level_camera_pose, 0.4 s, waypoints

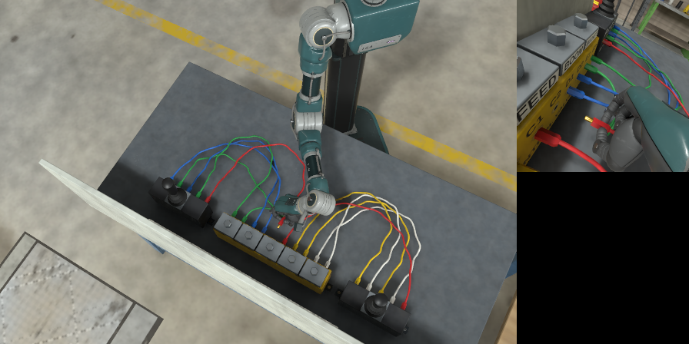R -64 1712 518, -15 96 -22, -85 -1 52, 1, tips 18 35 106, 18 57 108, 7 45 62, -10 43 56, -22 42 51. Base. Camera 1760, -8 92 38, 100 9 0
R484928379485596478415499552001t500500500i500500500m500500500r500500500l500500500 B500500500

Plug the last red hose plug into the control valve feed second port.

R483928378490598483414500552000t500509495i502490494m500501500l500500499
